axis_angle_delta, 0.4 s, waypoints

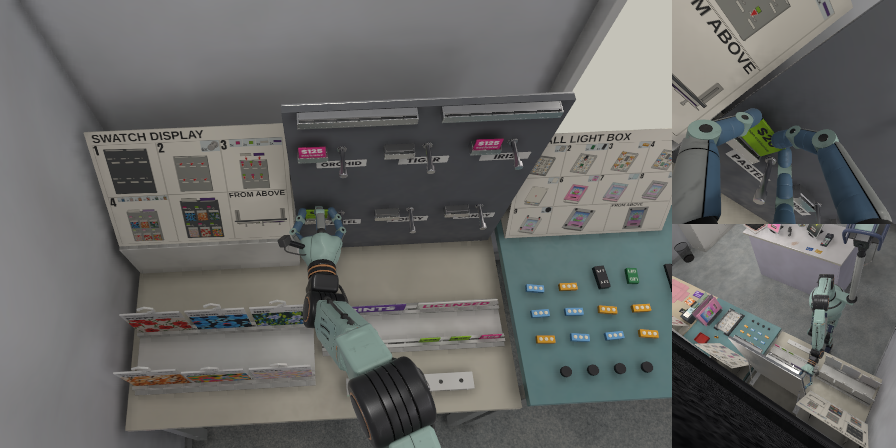R 763 209 288, 98 2 -18, 9 -91 41, 36, tips 0 -37 147, -6 -3 134, -29 18 147. Base. Camera 207 200 1425, 41 -2 -91, -5 -100 0

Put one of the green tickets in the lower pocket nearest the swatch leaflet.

position: 0.0 0.0 -0.6; rotation: 0.73 -0.65 -0.22 1.0; gripper: 2.1; thumb: 0.0 0.4 0.0; index: 0.0 0.0 0.0; middle: 0.4 -0.5 -0.1
base: 0.0 0.0 0.0
